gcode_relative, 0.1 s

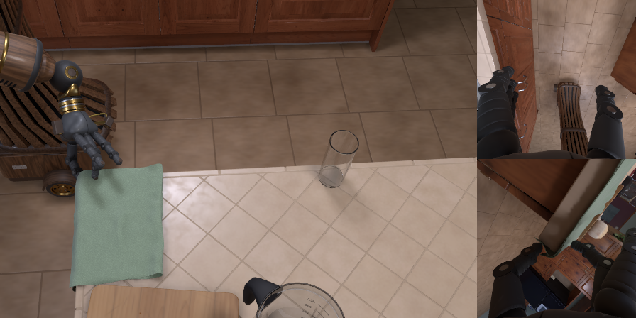R 240 -666 889, 17 -85 -49, 63 -29 72, 46, tips 0 -32 145, 23 102 129, 0 32 146, -23 103 129. L 699 238 1111, 0 0 -100, 0 -100 0, 126, tips 0 76 145, 23 -74 147, 0 -74 147, -23 -74 147. Camera 451 -1380 2036, 11 54 -84, 99 -10 6

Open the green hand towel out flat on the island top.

T1 G91 G1 X-1.0 Y-0.2 Z1.3 A0.0 B0.0 C0.0 S46.6
T2 G91 G1 X0.0 Y-0.3 Z0.0
